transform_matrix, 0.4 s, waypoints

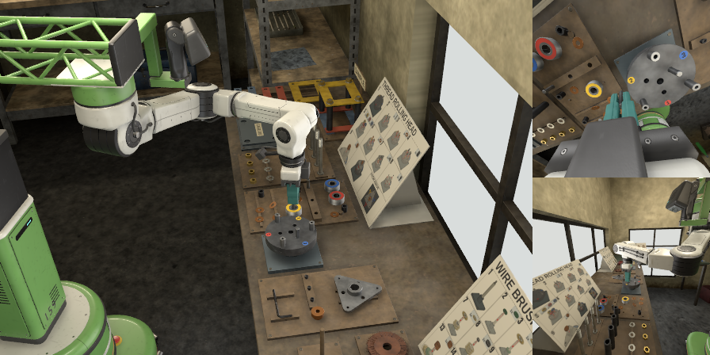R 729 173 927, 0 1 -100, 0 -100 -1, 8. Base. Camera 944 -1156 1962, -17 80 -58, 98 18 -5
matrix: 1.000 0.001 0.004 0.729 0.001 -1.000 0.007 0.173 0.004 -0.007 -1.000 0.927; gripper: 0.008
base: 0.000 0.000 0.000

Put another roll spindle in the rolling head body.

matrix: 1.000 0.000 0.000 0.707 0.000 -1.000 0.003 0.092 0.000 -0.003 -1.000 0.922; gripper: 0.000
